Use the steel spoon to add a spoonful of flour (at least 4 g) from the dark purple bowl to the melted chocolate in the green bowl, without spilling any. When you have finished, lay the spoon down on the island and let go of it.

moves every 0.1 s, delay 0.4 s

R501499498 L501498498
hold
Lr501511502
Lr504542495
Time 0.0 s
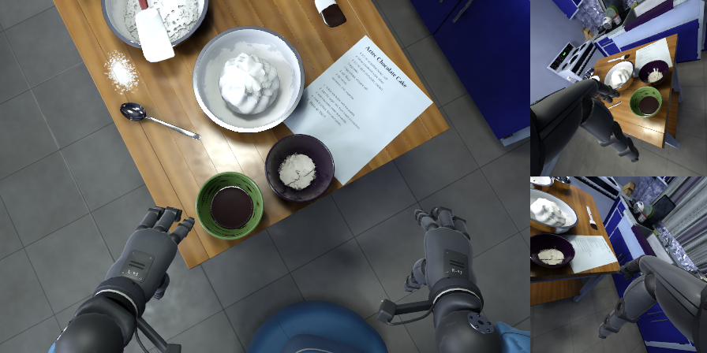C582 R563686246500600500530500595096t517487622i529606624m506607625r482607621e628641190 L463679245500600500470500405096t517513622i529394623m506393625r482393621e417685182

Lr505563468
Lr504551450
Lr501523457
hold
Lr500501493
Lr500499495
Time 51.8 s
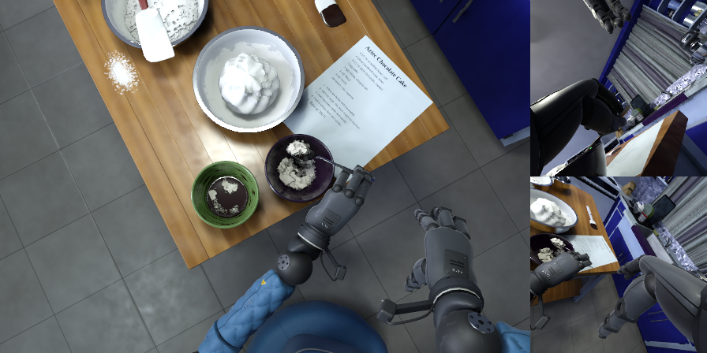C582 R563686246500600500530500595096t517487622i529606624m506607625r482607621e628641190 L548722281545542579468590470000t517459623i524444624m506449624r486457556e468744181

L501492490506499502500
L501495495504500501500
L501498497
hold
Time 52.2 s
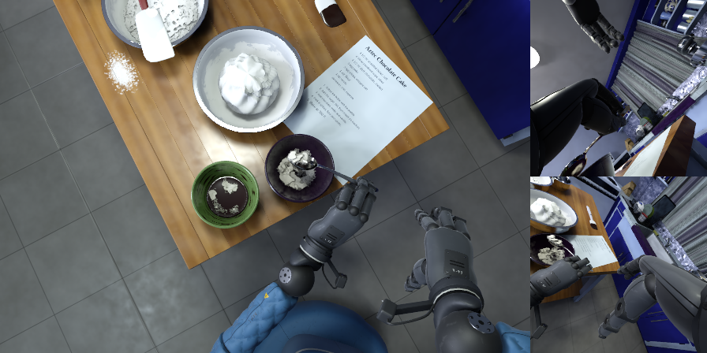C582 R563686246500600500530500595096t517487622i529606624m506607625r482607621e628641190 L548718275542532585465592482000t517459623i524444624m506449624r486457556e471747174

hold
hold
hold
hold
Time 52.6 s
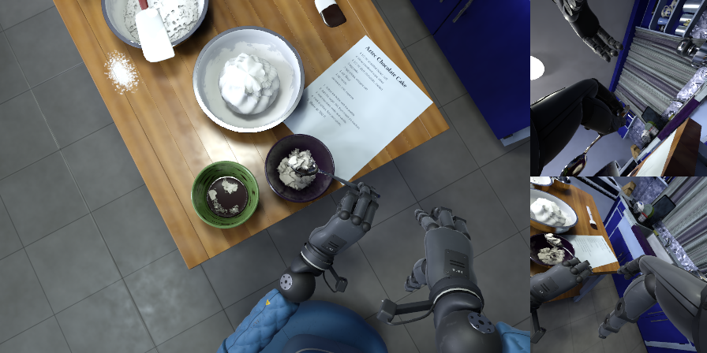C582 R563686246500600500530500595096t517487622i529606624m506607625r482607621e628641190 L549717273541529587464592487000t517459623i524444624m506449624r486457556e472748173

L494498497500497500500
L486498495501494499500
L481497494501492499500
L479497494501491499500
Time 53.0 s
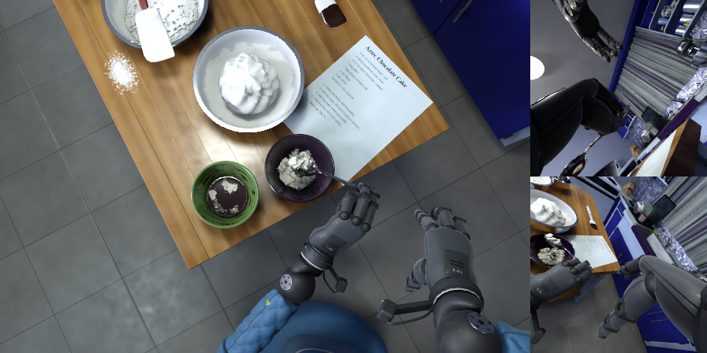C582 R563686246500600500530500595096t517487622i529606624m506607625r482607621e628641190 L549717273541529587464592487000t517459623i524444624m506449624r486457556e472748173

L478497494502491499500
L477498494502490499500
L476498494501490499500
L476497493501490499500
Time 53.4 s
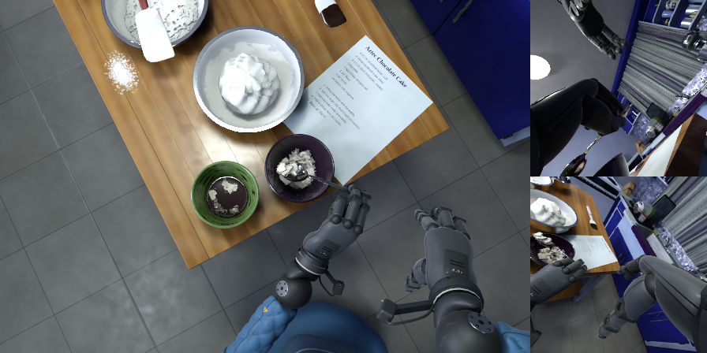C582 R563686246500600500530500595096t517487622i529606624m506607625r482607621e628641190 L542716272533527590466593484000t517459623i524444624m506449624r486457556e475750165

L475497494502490499500
L475497494502491498500
L478496495501492497500
L482494495500493494500
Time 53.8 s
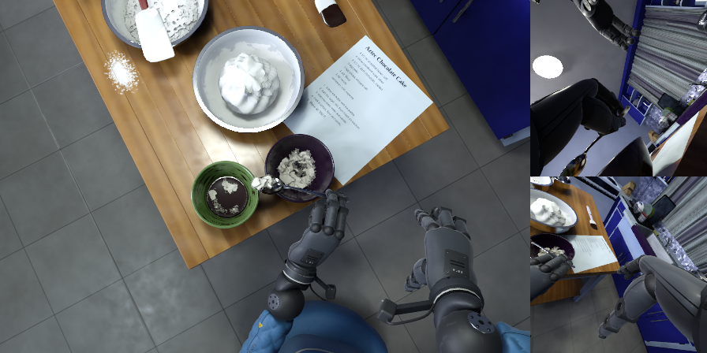C582 R563686246500600500530500595096t517487622i529606624m506607625r482607621e628641190 L530716270520525595471594481000t517459623i524444624m506449624r486457556e481752154

L488494495499496490500
L492492495498499487500
L494491496497500485500e507500498
L494492496496501484500e503500500
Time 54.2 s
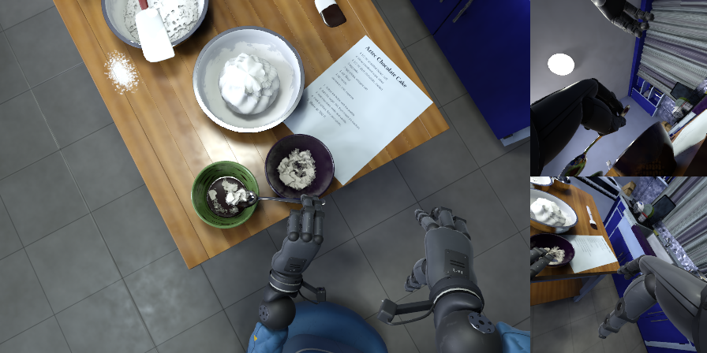C582 R563686246500600500530500595096t517487622i529606624m506607625r482607621e628641190 L519714268509523597477595479000t517459623i524444624m506449624r486457556e489752147

L493493496496502484500e497500501
L493494497495502485500e490500503
L493495498494503488500e481500506
L493496498493504491500e472499509
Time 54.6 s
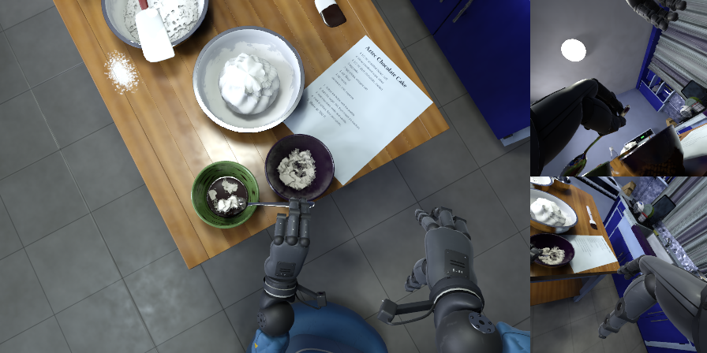C582 R563686246500600500530500595096t517487622i529606624m506607625r482607621e628641190 L516712267512525596498597475000t517459623i524444624m506449624r486457556e492752145

L494497499491505493500e463497512
L496497499490506496500e459494515
L497497499490507498500e461492517
L498497499490507499500
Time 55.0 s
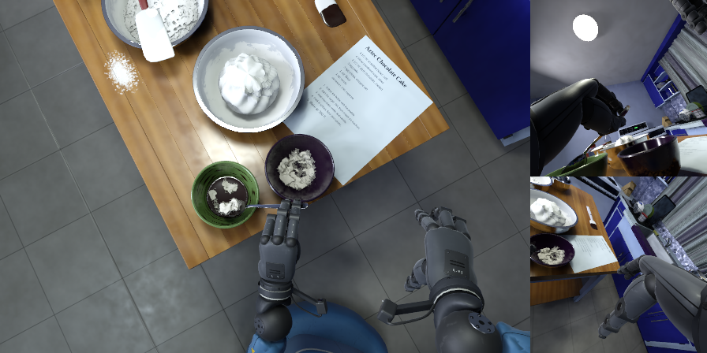C582 R563686246500600500530500595096t517487622i529606624m506607625r482607621e628641190 L513710266522530593517592466000t517459623i524444624m506449624r486457556e484752147

L498497499490507500500
L498497500490508500500
L499496500489508500500
L499496499489507500500
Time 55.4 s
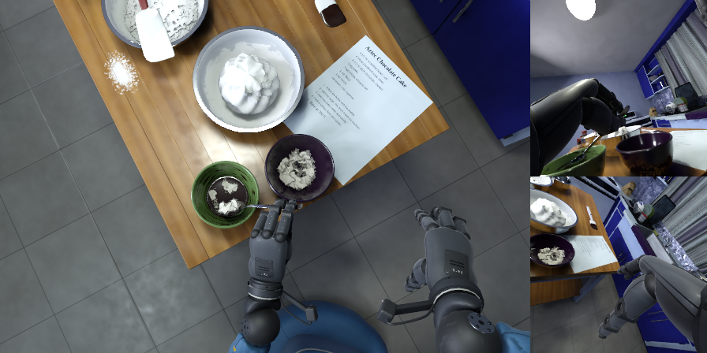C582 R563686246500600500530500595096t517487622i529606624m506607625r482607621e628641190 L511710266533542585518585450000t517459623i524444624m506449624r486457556e466748154

L499496499490507500500
L499496500490507500500
L499496501490507500500
L499496501490507500500
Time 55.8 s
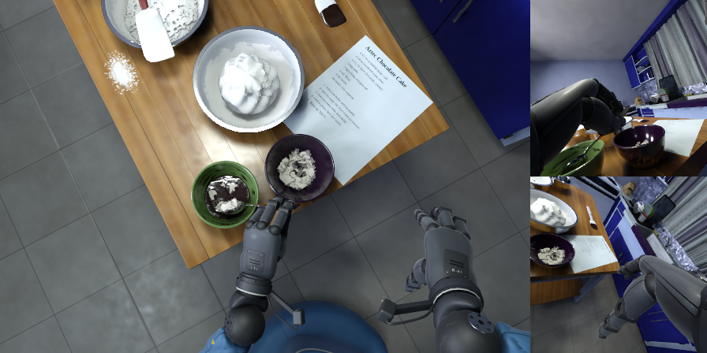C582 R563686246500600500530500595096t517487622i529606624m506607625r482607621e628641190 L511710266542555572512575435000t517459623i524444624m506449624r486457556e450740163

L498496500489507500500
L499496500489507500500
L500496501490508500500
L499496501490508500500
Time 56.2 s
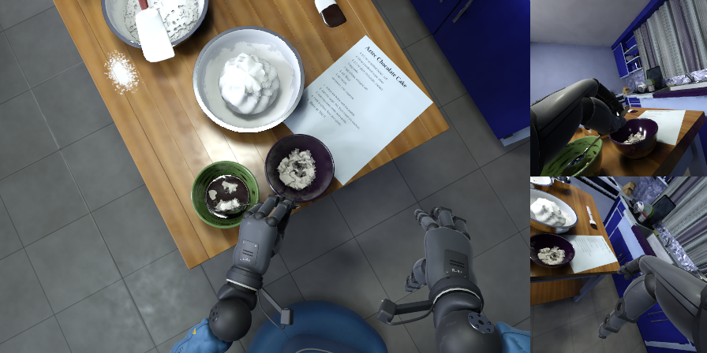C582 R563686246500600500530500595096t517487622i529606624m506607625r482607621e628641190 L510709266549565558504564424000t517459623i524444624m506449624r486457556e438729171

L499495501489508500500
L499495501488508500500
L499495502487509500500
L499495502487509500500
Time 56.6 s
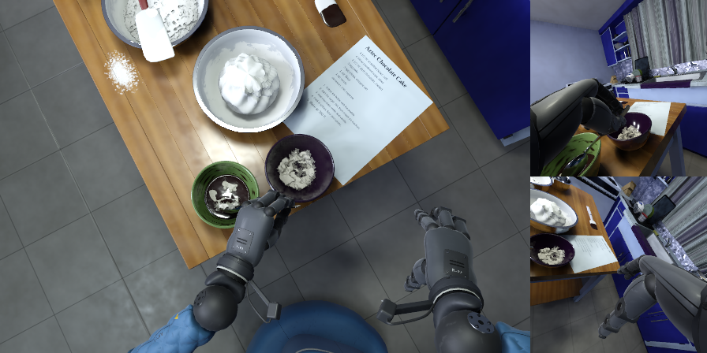C582 R563686246500600500530500595096t517487622i529606624m506607625r482607621e628641190 L510709266555573540495551414000t517459623i524444624m506449624r486457556e428716177

L499494502487509499500
L499495502487509499500
L499496501490507500500e503489514
L500496500493505500500e504497510
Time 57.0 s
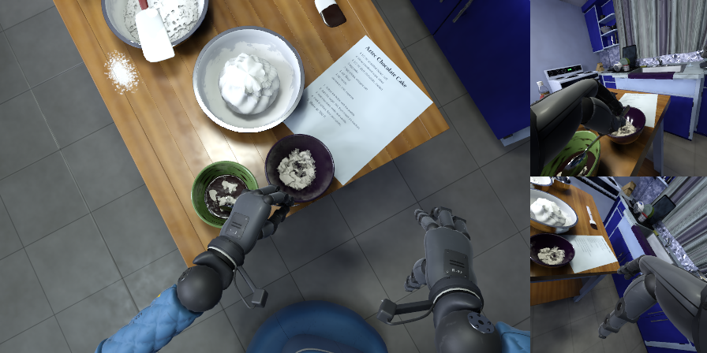C582 R563686246500600500530500595096t517487622i529606624m506607625r482607621e628641190 L509708267559579518483534407000t517459623i524444624m506449624r486457556e423699184

hold
L501498498
hold
L501498498500500500500
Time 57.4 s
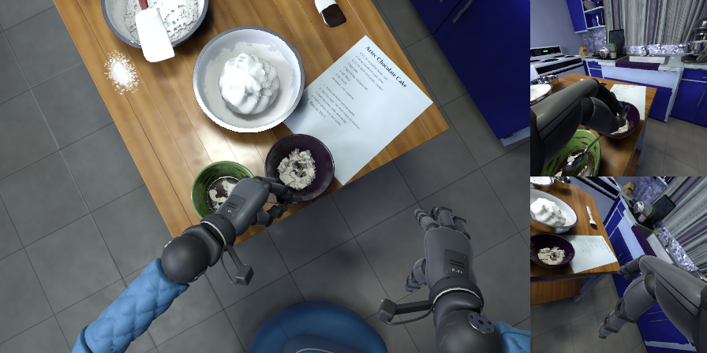C582 R563686246500600500530500595096t517487622i529606624m506607625r482607621e628641190 L509706268560580497472518406000t517459623i524444624m506449624r486457556e423693190

L501497498
L502489498504498502500
L503481498509495505500
L503481499512493506500
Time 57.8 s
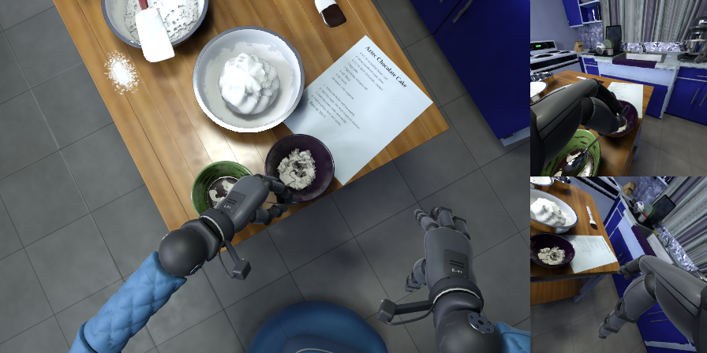C582 R563686246500600500530500595096t517487622i529606624m506607625r482607621e628641190 L509706268560580495471516406000t517459623i524444624m506448624r486457556e423694190

L503487500514493507500
L503496501515493507500
L502503502515492507500
L502505503515492507500
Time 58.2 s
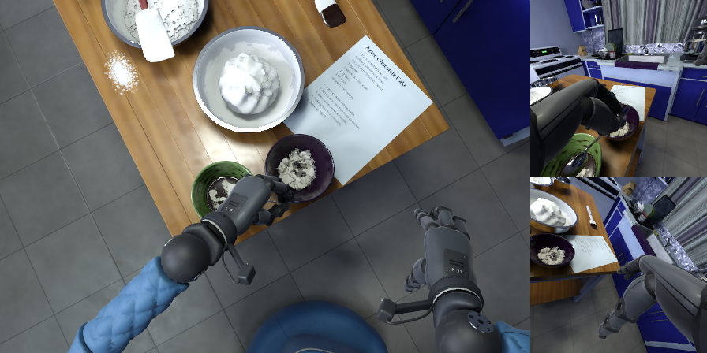C582 R563686246500600500530500595096t517487622i529606624m506607625r482607621e628641190 L509701268557582505475523406000t517459623i524444624m506448624r486457556e422690190

L501504503514492507500
L501504503512493506500
L501503502509495505500
hold
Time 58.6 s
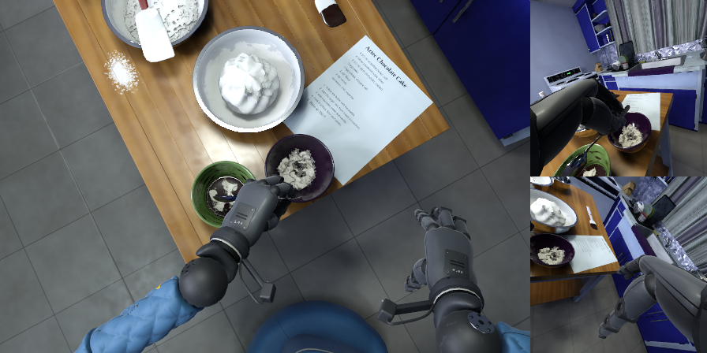C582 R563686246500600500530500595096t517487622i529606624m506607625r482607621e628641190 L510701270546584530482541411000t517459623i524444624m506449624r486457556e423695189

hold
hold
L488501507498503502500
L475504516495505503500
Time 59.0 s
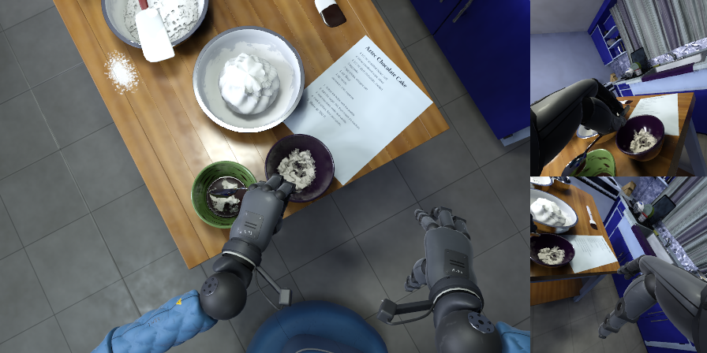C582 R563686246500600500530500595096t517487622i529606624m506607625r482607621e628641190 L510703272536581546486554417000t517459623i524444624m506449624r486457556e426702189

L466505521493507504500
L462506524493509504500
L459505526493508504500
L458505527492508504500
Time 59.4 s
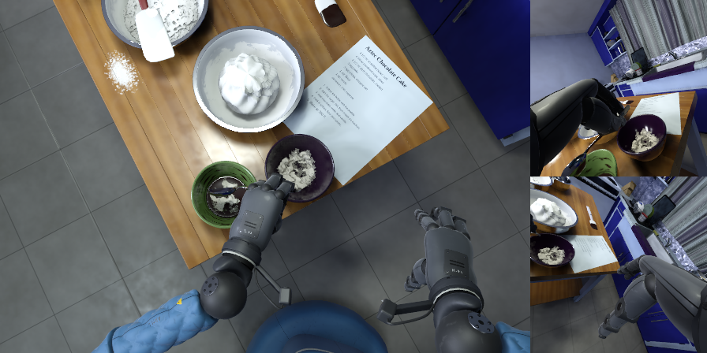C582 R563686246500600500530500595096t517487622i529606624m506607625r482607621e628641190 L506704275536583544483552416000t517459623i524444624m506449624r486457556e423696188

L460506525493509505500
L463508524495509505500
L468511520498510505500
L472514516503510505500
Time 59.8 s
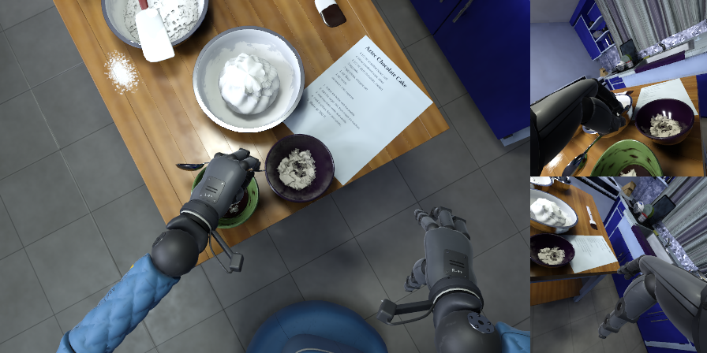C582 R563686246500600500530500595096t517487622i529606624m506607625r482607621e628641190 L489707287535589530470540414000t517459623i524444624m506449624r486457556e420683189

L476516513509509505500
L481519509513509504500
L485522506513508504500
L488525505513507504500
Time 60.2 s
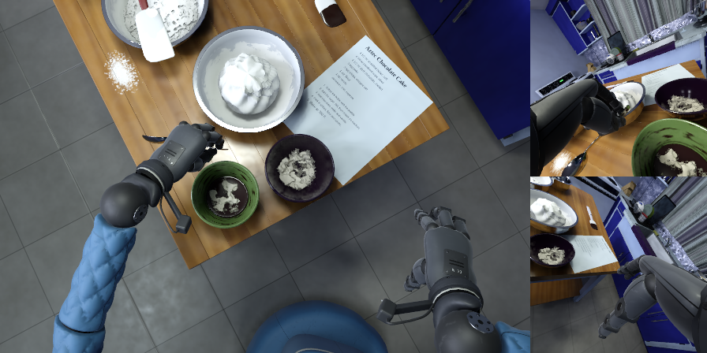C582 R563686246500600500530500595096t517487622i529606624m506607625r482607621e628641190 L473712297533593519455533417000t517459623i524444624m506449624r486457556e426692196

L493526503511506503500
L496528501508505503500
L498524499506503502500
L500518498504502501500
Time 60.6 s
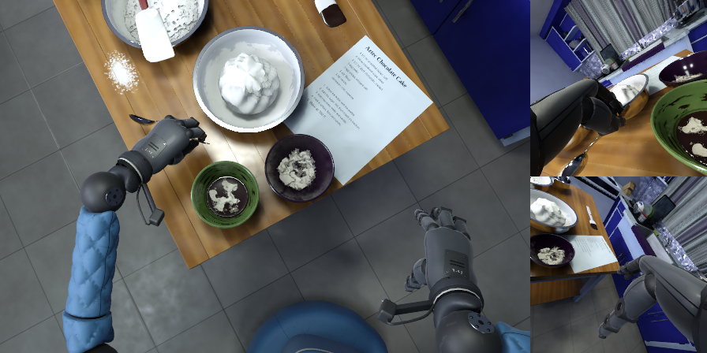C582 R563686246500600500530500595096t517487622i529606624m506607625r482607621e628640190 L465722302531590531443544430000t517459623i524444624m506449624r486457556e430701196

L501510498
L501505499
hold
L501499498
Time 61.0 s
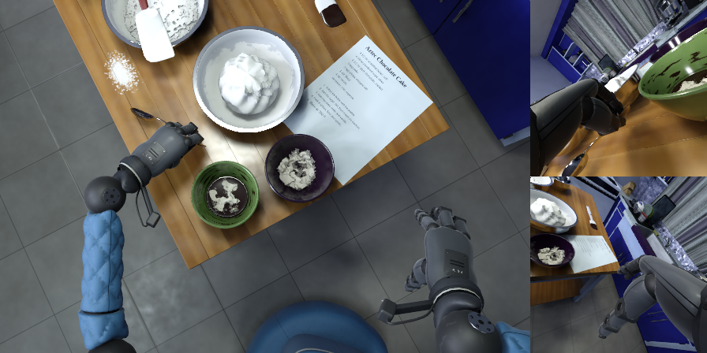C582 R563686246500600500530500595096t517487622i529606624m506607625r482607621e628641190 L463734303532586539438550440000t517459623i524444624m506449624r486457556e434708196

hold
hold
Lt503480492i499511496m500512494
Lt501492498i500504499m500505498
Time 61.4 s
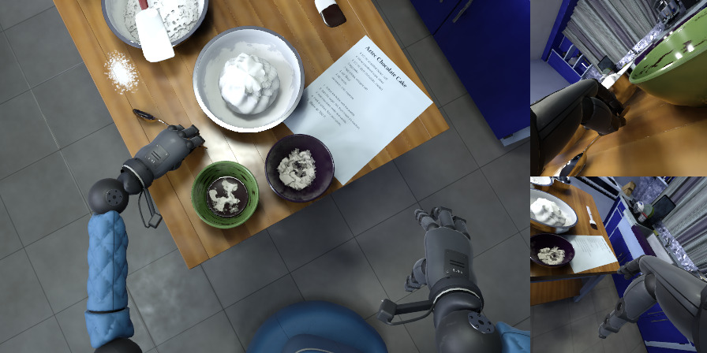C582 R563686246500600500530500595096t517487622i529606624m506607625r482607621e628641190 L463737304531586540437550440000t517459623i524444624m506449624r486457556e434709196

Lt500501500i500499500m500499500
hold
Lt500501499i500498499m500498499
Lt500501500i500498500m500498500
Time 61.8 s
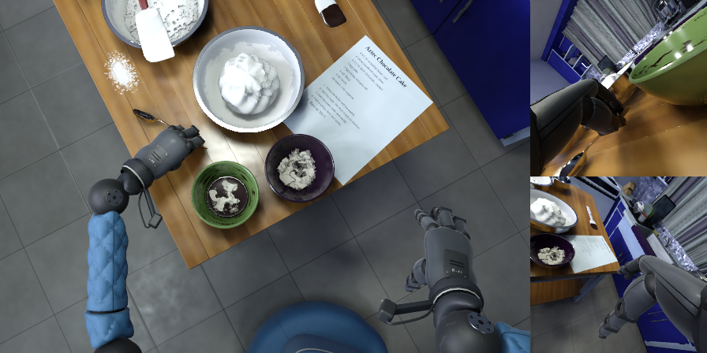C582 R563686246500600500530500595096t517487622i529606624m506607625r482607621e628641190 L463737303531586540437550440000t517460623i524444624m506448625r486457556e434709196

Lt500505500i500495500m500494500r500500501
Lt499512500i501487501m500487500r500501505
Lt499515500i501488501m500487500r500503506
Lt500509500r500502507
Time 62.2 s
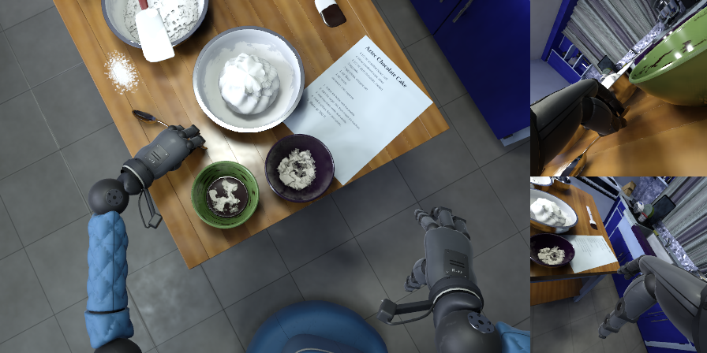C582 R563686246500600500530500595096t517487622i529606624m506607625r482607621e628641190 L463737303531586540437550440002t517462623i525442624m506446624r486457556e434709196

Lt500503500i500499500m500496500r500501505
Li500502500r500500504
hold
hold
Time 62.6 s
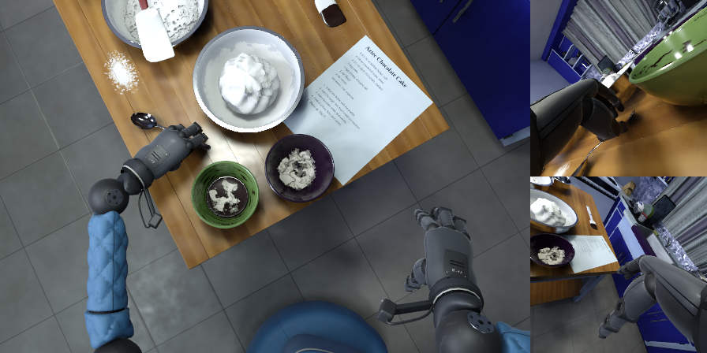C582 R563686246500600500530500595096t517487622i529606624m506607625r482607621e628641190 L463737303531586540437550440026t516474623i526430625m506433625r487459562e434709196

hold
Lt501501501
hold
L501497499
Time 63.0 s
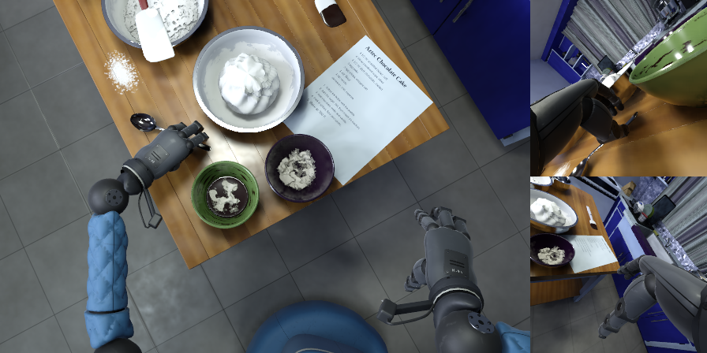C582 R563686246500600500530500595096t517487622i529606624m506607625r482607621e628641190 L463736303531586540437550440028t517475623i526431625m506431624r487459566e434709196

L501495499
L501491498t500501500
L501486498
L500477498t499500500
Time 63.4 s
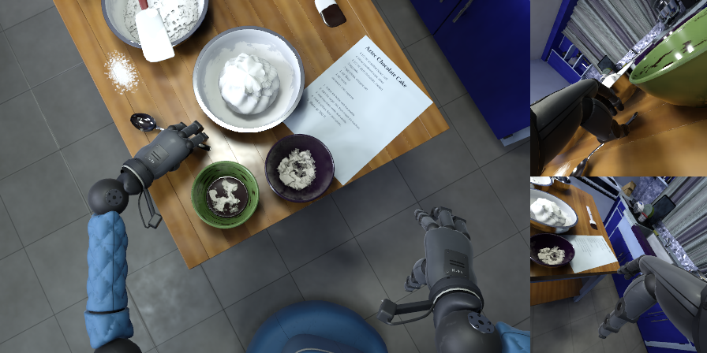C582 R563686246500600500530500595096t517487622i529606624m506607625r482607621e628641190 L463736303531586540437550440028t517475624i526431625m506431624r487459566e434709196

L499468498
L497461497
L493456496
L487455495
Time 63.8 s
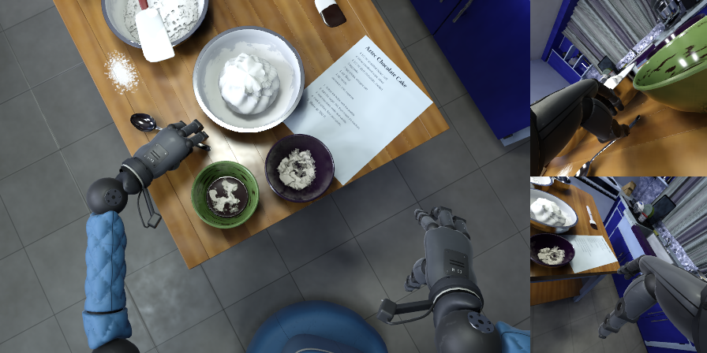C582 R563686246500600500530500595096t517487622i529606624m506607625r482607621e628641190 L463732303531586540437550440029t517476624i526431625m506431624r487459566e433706196

L481456493
L479458493e493478502
L480461493
L484469493
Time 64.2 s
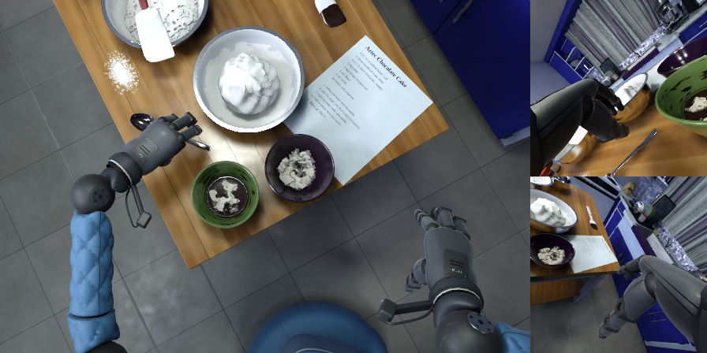C582 R563686246500600500530500595096t517487622i529606624m506607625r482607621e628641190 L460715303531586540437550440028t516476624i526431625m506431624r487459566e429698197

L489477495
L494487497
hold
hold
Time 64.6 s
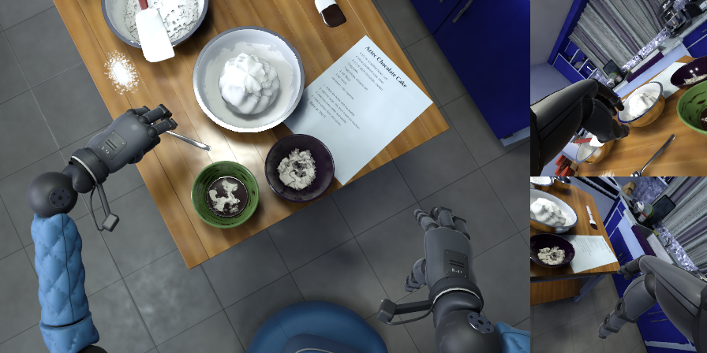C582 R563686246500600500530500595096t517487622i529606624m506607625r482607621e628641190 L451698301531586540437550440028t516476624i526431625m506431624r487459566e426690197

hold
hold
hold
hold
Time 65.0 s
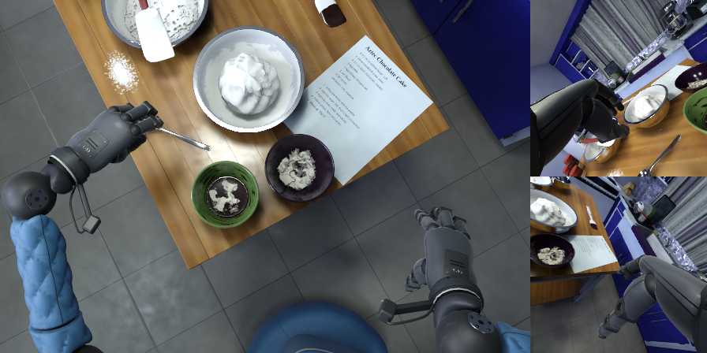C582 R563686246500600500530500595096t517487622i529606624m506607625r482607621e628641190 L449694300531586540437550440028t516476624i526431625m506431624r487459566e426689197

hold
hold
hold
hold
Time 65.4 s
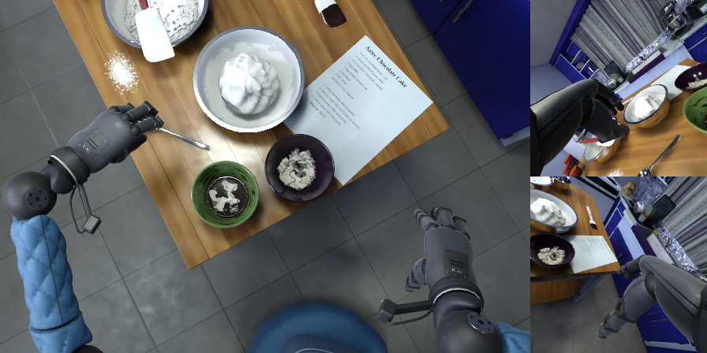C582 R563686246500600500530500595096t517487622i529606624m506607625r482607621e628641190 L449694300531586540437550440028t516476624i526431625m506431624r487459566e426689197

hold
hold
hold
hold
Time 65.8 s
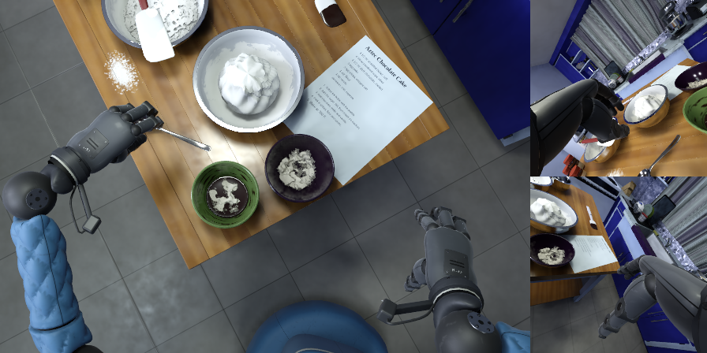C582 R563686246500600500530500595096t517487622i529606624m506607625r482607621e628641190 L449694300531586540437550440028t516476624i526431625m506431624r487459566e426689197

hold
hold
hold
hold
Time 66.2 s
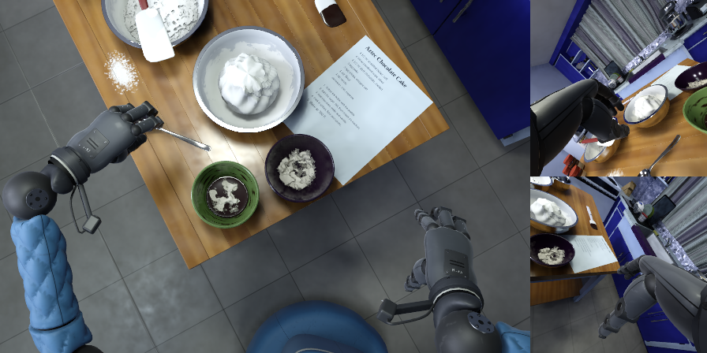C582 R563686246500600500530500595096t517487622i529606624m506607625r482607621e628641190 L449694300531586540437550440028t516476624i526431625m506431624r487459566e426689197

hold
hold
hold
hold
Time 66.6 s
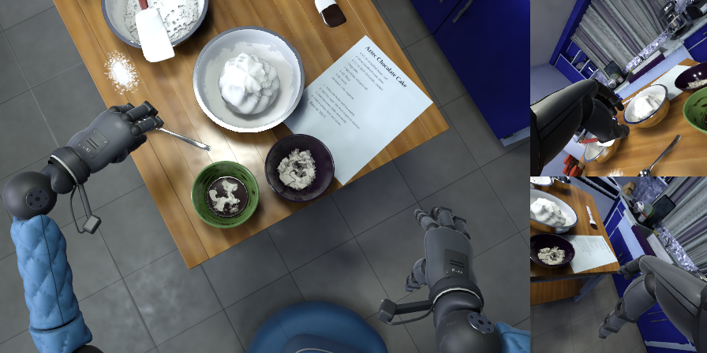C582 R563686246500600500530500595096t517487622i529606624m506607625r482607621e628641190 L449694300531586540437550440028t516476624i526431625m506431624r487459566e426689197

done
